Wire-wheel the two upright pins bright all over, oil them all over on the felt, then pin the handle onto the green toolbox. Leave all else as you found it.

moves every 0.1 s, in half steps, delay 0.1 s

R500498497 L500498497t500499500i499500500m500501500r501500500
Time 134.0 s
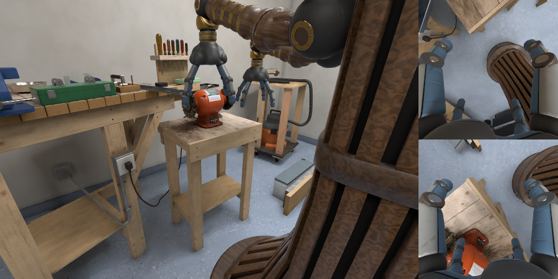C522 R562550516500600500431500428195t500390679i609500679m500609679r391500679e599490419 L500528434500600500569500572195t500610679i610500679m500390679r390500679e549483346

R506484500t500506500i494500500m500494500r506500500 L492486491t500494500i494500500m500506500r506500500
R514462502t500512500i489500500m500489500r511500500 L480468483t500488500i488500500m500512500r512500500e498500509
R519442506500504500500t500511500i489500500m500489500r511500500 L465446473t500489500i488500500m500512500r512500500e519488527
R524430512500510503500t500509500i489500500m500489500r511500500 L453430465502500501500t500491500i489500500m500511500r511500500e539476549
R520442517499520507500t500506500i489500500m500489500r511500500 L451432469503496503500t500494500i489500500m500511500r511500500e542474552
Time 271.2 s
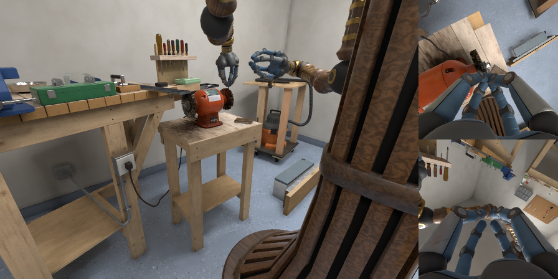C522 R554500494405486471532464412021t500480679i519500679m500520679r480500679e611511410 L531531555509597523554476580000t500509678i509500679m500491678r491500678e508467435

Lt503473480
Lt503473480
Lt503473480
Lt503473480
Lt503473480
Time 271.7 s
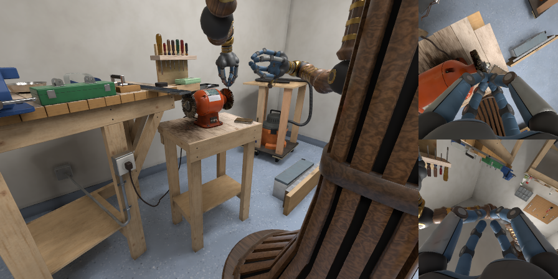C522 R554500494405486471532464412021t500480679i519500679m500520679r480500679e611511410 L531531555509597523555476580000t500509678i509500679m500491678r491500678e508467435

Lt503473480
Lt503473480
Lt503473480
Lt503473480
Lt503473480
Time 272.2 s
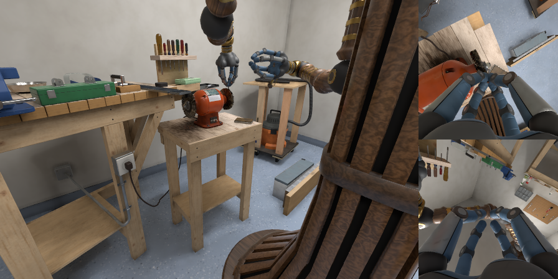C522 R554500494405486471532464412021t500480679i519500679m500520679r480500679e611511410 L531531555509597523555476580000t500509678i509500679m500491678r491500678e508467435

Lt503473480
Lt503473480
Lt503473480
L498494493503500497500t503473480
L495484490509498487500t503473480
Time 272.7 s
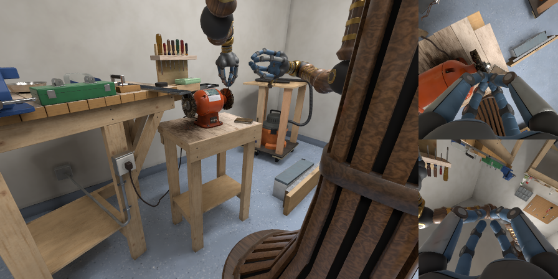C522 R554500494405486471532464412021t500480679i519500679m500520679r480500679e611511410 L531531555509597523555476580000t500509678i509500679m500491678r491500678e508467435

L490478487513496479500t503473480
L486480483514496478500t503473480
L484482481515496476500t503473480
L484484481514496475500t503473480
L483490483512496476500t503473480
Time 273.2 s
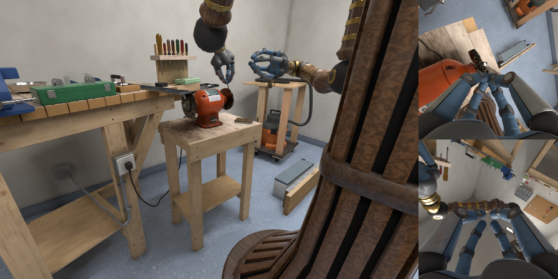C522 R554500494405486471532464412021t500480679i519500679m500520679r480500679e611511410 L528526552527590535545456578000t500509678i509500679m500491678r491500678e502478425

L480502486512496476500t503473480
L485508487518514489500t503473480
L489504491528546513500t503473480
L498500496535570533500t503473480
L501498498536578541500t503473480e471488504
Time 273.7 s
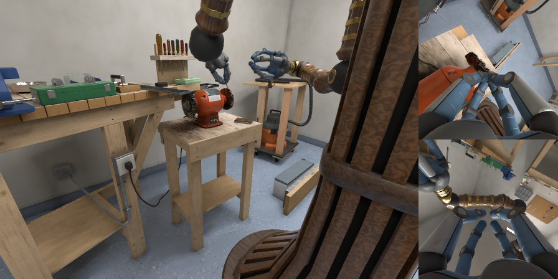C522 R554500494405486471532464412021t500480679i519500679m500520679r480500679e611511410 L524526549539581543558441557000t500509678i509500679m500491678r491500678e499485415

L500498497537578542500t503473480
L498498496539578541500t503473480
L500498497539580541500t503473480
L500498497537578542500t503473480
L500498497536578541500t503473480
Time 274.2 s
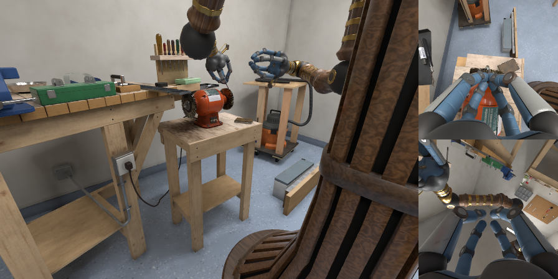C522 R554500494405486471532464412021t500480679i519500679m500520679r480500679e611511410 L525526549539581543592468477000t500509678i509500679m500491678r491500678e492483415

L500498497536578541500t503473480e472482505
L498498499539578541500t503473480
L497500497539578541500t503473480
L500498497539578541500t503473480
L500498497537578542500t503473480
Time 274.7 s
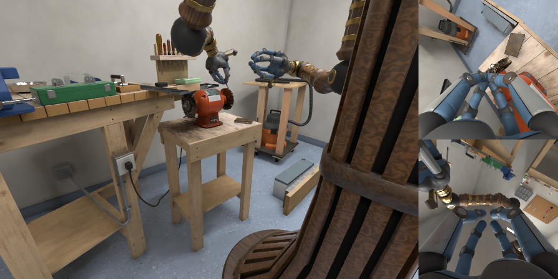C522 R554500494405486471532464412021t500480679i519500679m500520679r480500679e611511410 L525526549539581544551520417000t500509678i509500678m500490678r491500678e486480415

L500498497537578542500t503473480
L498498496537578542500t503473480r544500459e472478508
L500498497536580541500t503473480
L498498499537578542500t503473480
L500500497539578541500t503473480
